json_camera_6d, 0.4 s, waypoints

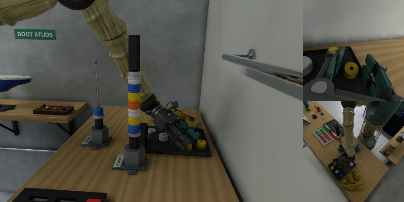R 137 147 790, 68 62 -38, -61 20 -77, 54. Base. Camera 404, 2 -96 -28
{"arm": {"position": [0.137, 0.147, 0.790], "rotation": [0.401, -0.756, -0.517, -0.610, 0.201, -0.767], "gripper": 0.054}, "base": [0.000, 0.000, 0.000]}

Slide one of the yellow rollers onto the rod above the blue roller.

{"arm": {"position": [0.137, 0.146, 0.790], "rotation": [0.401, -0.755, -0.519, -0.610, 0.203, -0.766], "gripper": 0.026}, "base": [0.000, 0.000, 0.000]}
